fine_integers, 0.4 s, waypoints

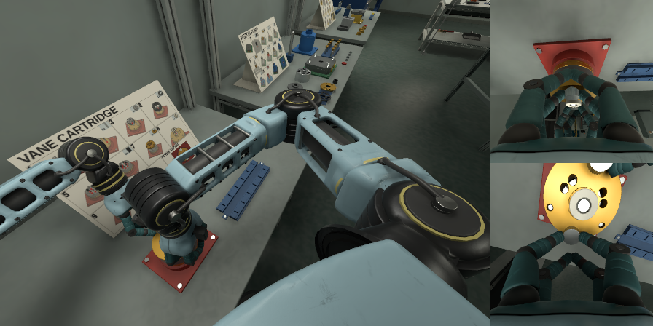R 301 -27 114, 0 0 -100, 68 -73 0, 17, tips 19 -16 130, 19 17 130, -19 6 130, -19 -4 131. L 411 28 104, -44 -16 -88, 33 -94 0, 0, tips 19 4 129, 19 -5 130, -19 -16 130, -19 18 131. Base. Camera 118 -45 574, 53 -38 -76, -58 -81 0
30120,-2701,11410,29225,11461,-32,1734,1919,-1634,13047,1857,1720,12972,-1857,554,13024,-1857,-382,13052,41087,2789,10430,29282,5023,-7265,0,1857,430,12934,1857,-508,12987,-1857,-1598,13042,-1857,1797,13058,0,0,0

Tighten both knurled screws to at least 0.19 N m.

30100,-2617,11403,29241,11399,8,303,2017,674,12034,1157,-1883,10572,-1857,-2744,10521,-1857,3005,10365,41180,2231,10430,30336,820,-7577,53,1857,-1813,11547,1857,2882,10452,-1857,2052,10778,-1857,-1960,10803,20,13,-2
